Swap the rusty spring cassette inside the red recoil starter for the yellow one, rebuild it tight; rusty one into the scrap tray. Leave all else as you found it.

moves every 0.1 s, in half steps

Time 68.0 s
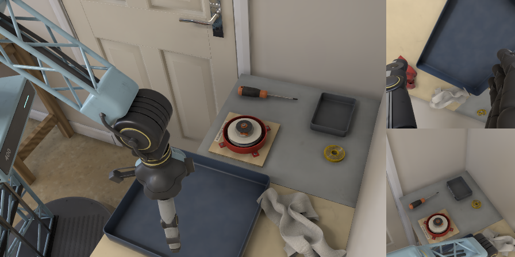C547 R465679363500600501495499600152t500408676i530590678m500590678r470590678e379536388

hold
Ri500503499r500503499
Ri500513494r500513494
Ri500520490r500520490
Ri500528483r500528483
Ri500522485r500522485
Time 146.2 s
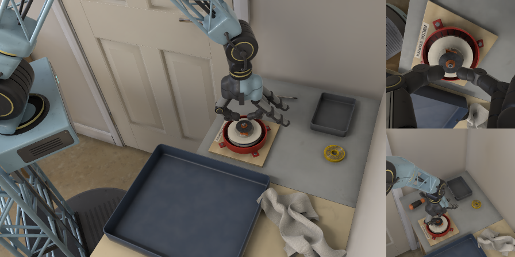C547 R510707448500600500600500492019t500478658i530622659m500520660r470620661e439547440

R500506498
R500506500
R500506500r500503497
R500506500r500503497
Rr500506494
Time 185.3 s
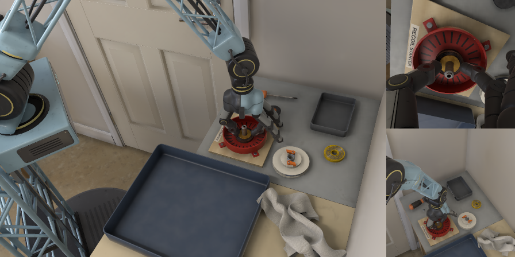C547 R510719448500600500599500484032t500472676i530601673m500527679r470602673e446554440

Ri500494503r500495503
R498500502i500494503r500496502
R498496502
R500486500
R500474500
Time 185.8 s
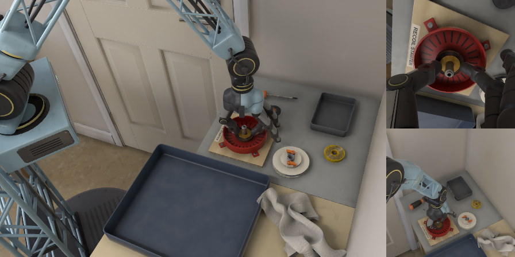C547 R510717448499600500599501484032t500472676i530595676m500528679r470597676e445553440

R500470500r500499500
R500474500
R500482500
Rr500498501
hold
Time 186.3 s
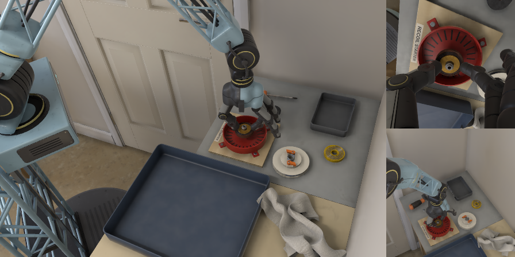C547 R510712448499600500599501484032t500472676i530595676m500528679r470595676e442550440

hold
R500494500
R500490500
R498482500
R498476500
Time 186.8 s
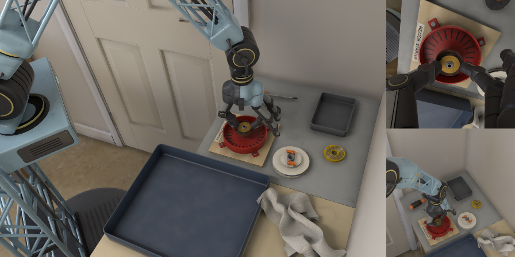C547 R510710448499600500599501484032t500472676i530595676m500528679r470594677e441549440

R500470500
R502468500500502500500
R514468503500512500500
R528470505500524500500
R551474510498542500500
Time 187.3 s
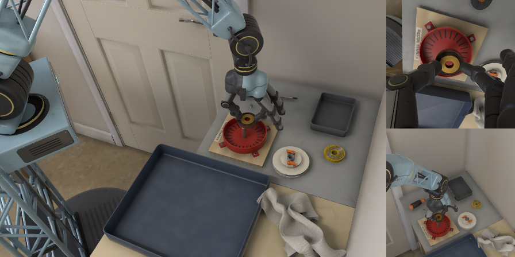C547 R514702448500600500596500472032t500472676i530595677m500528679r470594677e438546441

R573480514498558500500
R592488519500572500500
R602494519500582498500
R606498520498588498500
R606500522498588498500
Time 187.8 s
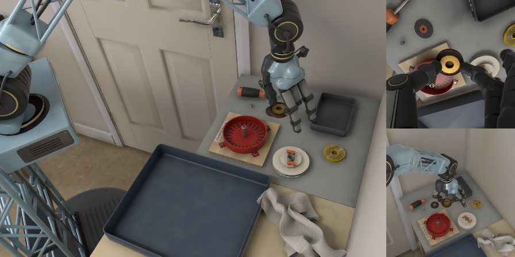C547 R540699453499600500553500415032t500472676i530595677m500528679r470594677e448557453

R608502522500588498500
R606506520500588498500e554580537
R604514522498586498500e553588532
R600524521499582496500e553596530
R588536519499572496500
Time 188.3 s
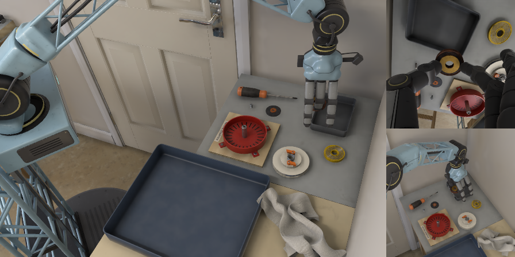C547 R567703459499600500478500402032t500472676i530595677m500528679r470594677e463581464

R572544516500560498500
R551552510500542498500
R534556504501526496500
R514554501501514496500
R504546499
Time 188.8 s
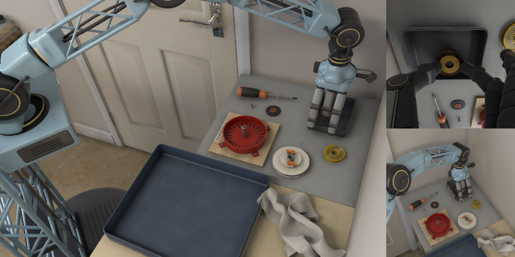C547 R577717461499600500451500413032t500472676i530595677m500528679r470594677e471601466

R500536500
R500524500
R498514500
R498506500
hold
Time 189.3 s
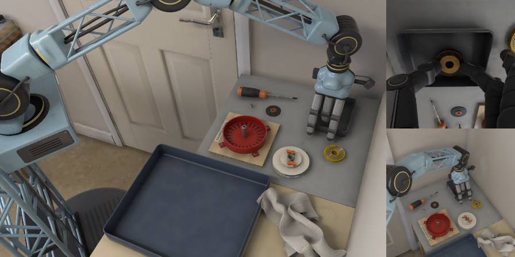C547 R577721461500600500451500413032t500472676i530595677m500527678r470594677e472604466

hold
R500502500
R500500500
hold
Rr500501499
Rt500507498i500508496m500488496r500508496
Rt500499499i500517491m500498498r500517491
Rt500494500i500528482m500504499r500522487
Rt500494500m500506500r500519488
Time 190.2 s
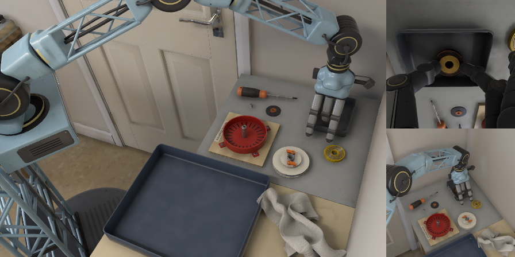C547 R578721461500600500451500413034t500470675i530611668m500527677r470610669e472604466

Rt500494501i500511491r500513490
Rt500497501i500505495r500509492
Rt500499500m500501500r500505496
hold
Rr500504496
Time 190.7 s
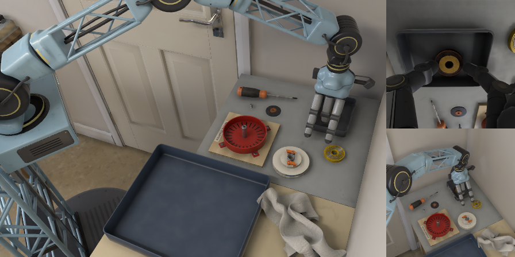C547 R578721461500600500451500413044t500465676i530624657m500533678r470623659e472604466

hold
Rr500501499
hold
R500498500
R498492500
R498486500500496500500
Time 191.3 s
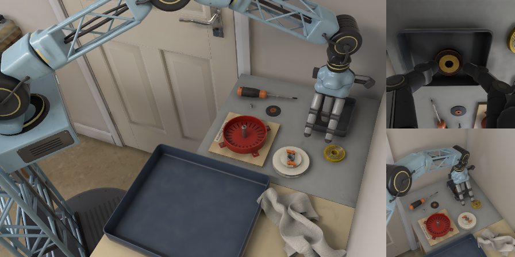C547 R577720461500600500451500413044t500466676i530624657m500533678r470625657e472603466

R495482495500484500500
R488480490500470502500
R481478482500452502500
R476478477500434500500
R471484472500424500500
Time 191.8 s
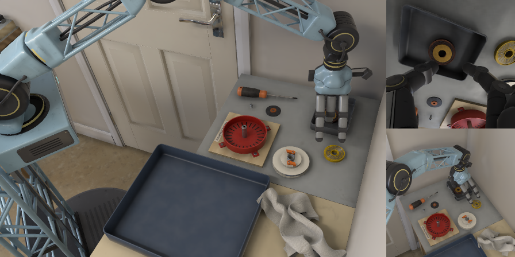C547 R573715457500600500491500400044t500466676i530624657m500533678r470625657e470595462

R467488469500418502500
R467490471500414502500
R467492471500412502500
R467492471500412502500
R469492470500412502500
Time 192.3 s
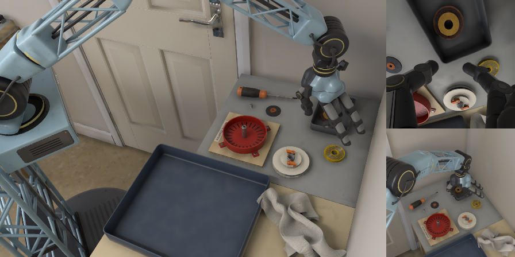C547 R564713449500600499566499425044t500465676i530624657m500533678r470625657e466583452

R473492469502412500500
R480494466502412502500
R487496463500412502500
R489500461500410502500
R491500460500408500500
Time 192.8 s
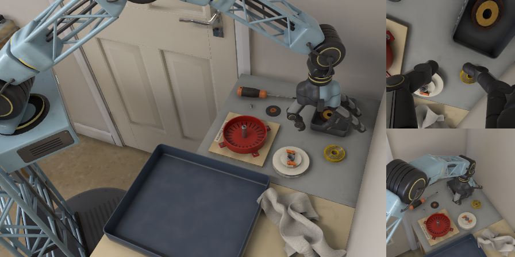C547 R560712440500600500600500498044t500465676i530624657m500533678r470625657e464578438

R494498458500408500500
R499500461500410502500
R509502463500416502500
R523508466500426502500
R538514469500440500500
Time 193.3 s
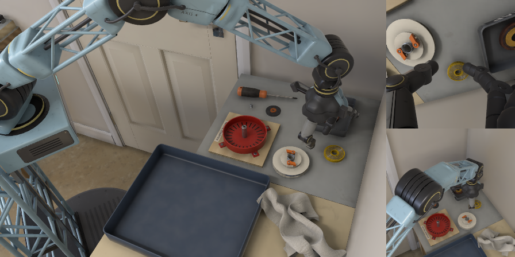C547 R563713430500600500573500568044t500465676i530624657m500533678r470625657e465580423

R552520475500456500500
R554522482500472500500
R545522490500484500500
R525516495500492500500
R513510498500496498500
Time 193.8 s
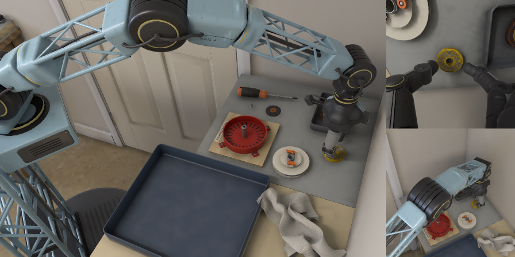C547 R573718426499600500558500582044t500465676i530624657m500533678r470625657e471594419

hold
hold
hold
R500504500
R500510500
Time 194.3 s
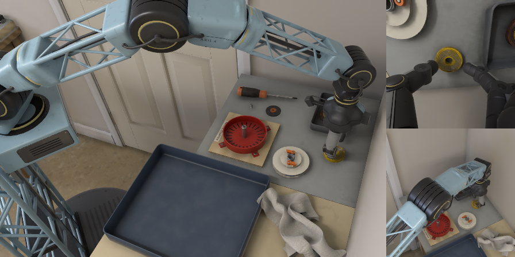C547 R574719426500600500558500582044t500465676i530624657m500533678r470625657e472595419

R500516500
R500518500
R500514500
R500510500
hold
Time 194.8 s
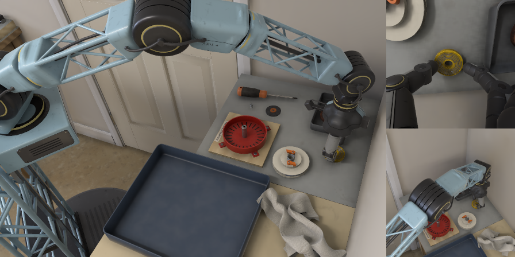C547 R574722426500600500558500582044t500466676i530624657m500533678r470625657e472597419

hold
Rt500501500m500498500
Rt500505500m500495500
hold
Rm500495500
Rt500504500m500495500
Rt500504500m500495500
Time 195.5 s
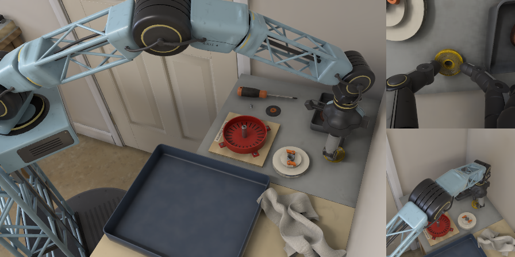C547 R574722426500600500558500582033t500470676i530624657m500527678r470625657e472597419

Rt500499500m500495500
Rt500501500m500498500
Rt500504499i500498502m500493498r500497502
Rt500509498i500495505m500488496r500493506
Rt500511497i500493506m500485495r500493506
Ri500492506r500492506
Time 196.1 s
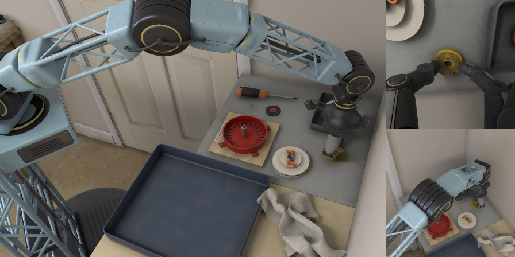C547 R574722426500600500558500582032t500470676i530621660m500525678r470620661e472597419

Ri500492506r500492506
Ri500492506r500492506
Ri500492505r500492505
Ri500492505r500492505
Ri500492505r500492505
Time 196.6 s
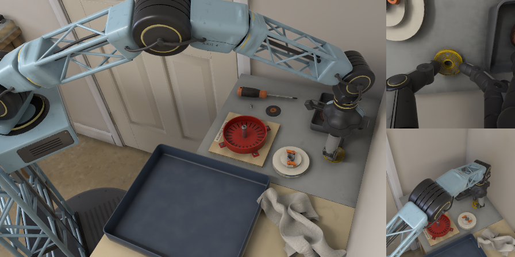C547 R574722426500600500558500582032t500470676i530608669m500525678r470607670e472597419

Ri500492505r500492505
Ri500492505r500492504
R500500500
R500496500
R500492500r500496501
